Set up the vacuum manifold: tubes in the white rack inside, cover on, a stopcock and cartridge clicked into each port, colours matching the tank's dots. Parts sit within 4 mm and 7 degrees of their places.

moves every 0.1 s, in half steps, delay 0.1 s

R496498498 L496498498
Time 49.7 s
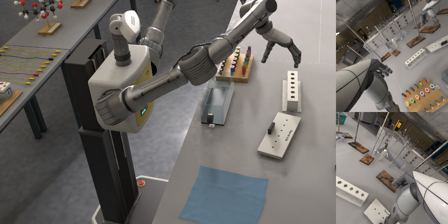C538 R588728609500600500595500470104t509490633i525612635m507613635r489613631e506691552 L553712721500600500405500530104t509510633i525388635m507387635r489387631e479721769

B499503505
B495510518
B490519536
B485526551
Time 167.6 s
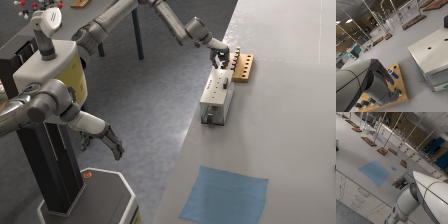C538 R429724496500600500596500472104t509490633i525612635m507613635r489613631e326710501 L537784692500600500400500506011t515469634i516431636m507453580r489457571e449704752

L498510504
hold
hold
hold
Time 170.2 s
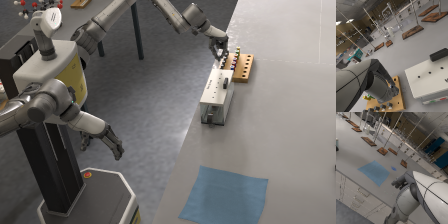C538 R429725496500600500596500472104t509490633i525612635m507613635r489613631e326710501 L534755675499600500400499505000t517461634i517438635m507452568r489454560e448690740

L480452407500498500500t504464482e516472427
L480460403t504464482e514476423
L480470403500498500500t504464482e514480419
L480476399t504464482e515484415
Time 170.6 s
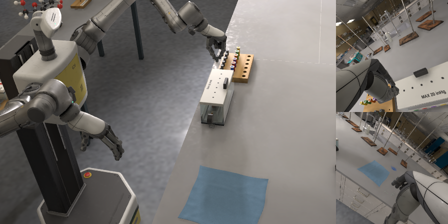C538 R428725495500600500596500472104t509490633i525612635m507613635r489613631e326710501 L530746654499600500400499503000t517461634i517438635m507451567r489454560e450684724

L480486399500498498500t504464482e515490413
L478496399t504464482e513496411
L478508399498498500500t504464482e513504411
L480522403498498500500t504464482e515512413
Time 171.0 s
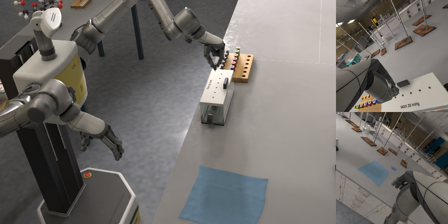C538 R428725495500600500596500472104t509490633i525612635m507613635r489613631e326710501 L527744635500600501400500502000t517461634i517438635m507451567r489454560e452682711

L484544422t504464482e516520425
L486558442t504464482
L491556469t504464482
L497542490t503464482
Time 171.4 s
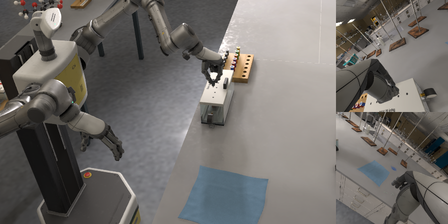C538 R429725495500600500596500472104t509490633i525612635m507613635r489613631e326710501 L523754616500600501400500501000t517461634i517438635m507451567r489454560e456686695

L498524502t503464482
Lt503464482
Lt503464482
Lt503464482
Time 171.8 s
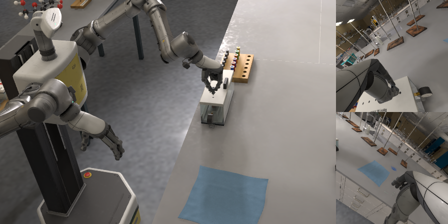C538 R428724496500600500596500472104t509490633i525612635m507613635r489613631e326710501 L523758615500600500400500501000t517461634i517438635m507451567r489454560e457688694

Lt503464482
Lt503464482
Lt503464482
Lt503464482
Lt503464482
L498504504t503464482
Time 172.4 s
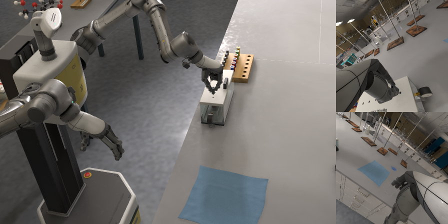C538 R428724495500600500596500472104t509490633i525612635m507613635r489613631e326710501 L523758615500600500400500501000t517461634i517438635m507451567r489454560e457688694

L498510504t503464482
L498514504t503464482
L498512502t503464482
L498510502t503464482
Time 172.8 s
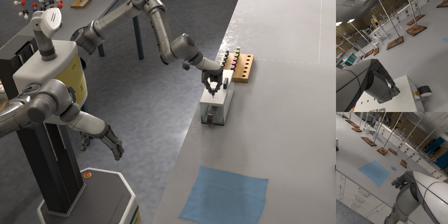C538 R429725495500600500596500472104t509490633i525612635m507613635r489613631e326710501 L523761615500600500400500501000t517461634i517438635m507451567r489454560e457689695

L498508504t503464482i507536479
L498508504t503464482
L496510504t503464482
L496510502t503464482
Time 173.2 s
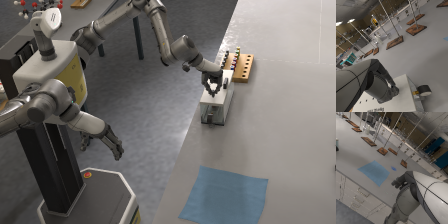C538 R428724496500600500596500472104t509490633i525612635m507613635r489613631e326710501 L523762615500600500400500501000t517461634i518438635m507451567r489454560e458689695

Lt503464482
Lt503464482
Lt503464482
Lt503464482
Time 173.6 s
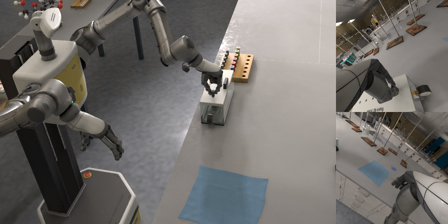C538 R428724495500600500596500472104t509490633i525612635m507613635r489613631e326710501 L523762615500600500400500501000t517461634i518438635m507451567r489454560e458689695

Lt503464482
L498510504t503464482
L498514504t503464482
L498520504t503464482
L498524504t503464482
L498526504t503464482e503508488
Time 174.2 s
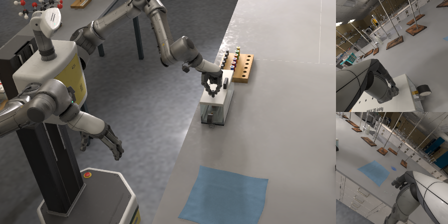C538 R428724496500600500596500472104t509490633i525612635m507613635r489613631e326710501 L523763615501600500400501501000t517461634i518438635m507451567r489454560e458690695

L498528504t505464482i507535480
L500526504t505464481
L499526506t505464481
L499524506t504464482
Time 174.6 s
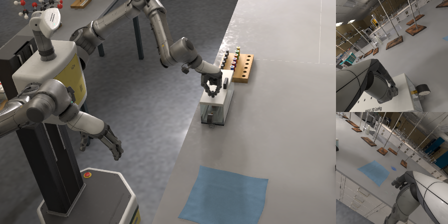C538 R428724495500600500596500472104t509490633i525612635m507613635r489613631e326710501 L523765615501600500400501501000t517461634i517438635m507451567r489454560e458690694

L498510504t504463482
L498502504t504464482
L498500504t504463482
Lt504463482
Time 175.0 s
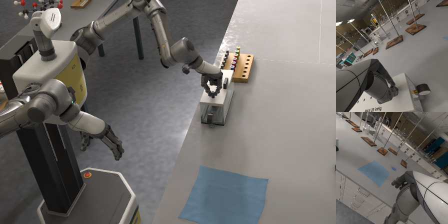C538 R429725495500600500596500472104t509490633i525612635m507613635r489613631e326710501 L523765615500600500400500501000t517461634i517439635m507451567r489454560e458690694

Lt504463482
Lt504463482
Lt504463482
Lt504463482
Lt503471488i505527487
Lt501490497i502510497
L498500504t500501500i500499500
hold
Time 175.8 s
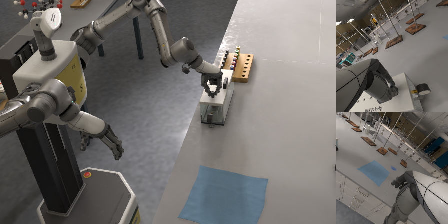C538 R428724495500600500596500472104t509490633i525612635m507613635r489613631e326710501 L523764615500600500400500501002t516462634i518437635m507451567r489454560e458690694

Lt500501500
Li500500499
Lt499503500i499498500
Lt499507500i499494500m500501503r500501503
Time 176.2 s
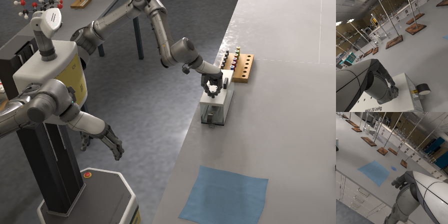C538 R428724495500600500596500472104t509490633i525612635m507613635r489613631e326710501 L523765615500600500400500501004t516463634i517435635m507451567r489454560e458690694

Lt499508500i499493500m500501505r500501506
Lt499507500i500496500m500501509r500501506
Lt500502500i500499500r500501506
Lt500499500m500500503r500501505
